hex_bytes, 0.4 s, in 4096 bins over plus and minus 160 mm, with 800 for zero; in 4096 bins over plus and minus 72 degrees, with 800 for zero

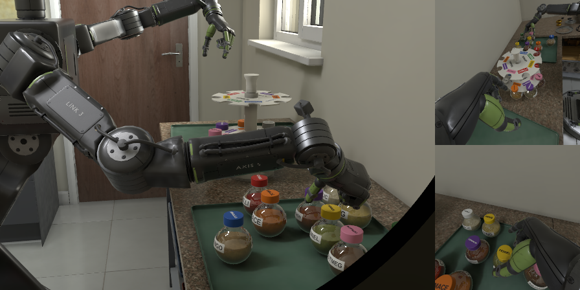R 232 360 836, -10 82 56, 99 1 17, 59, tips 15 -3 125, 15 98 126, 6 43 74, -10 40 66, -22 39 59. L -8 149 1539, -22 94 -26, -76 0 66, 48, tips 15 -4 124, 15 -89 126, 7 -43 74, -10 -40 66, -22 -39 59. Base. Camera 489, 0 29 96, 100 0 0

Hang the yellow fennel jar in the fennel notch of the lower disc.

77B7F28BB8008008008E47FF896804801781800800800800800800800800800800800800800800800800816800800800800800800800800800800800800800800800800800800
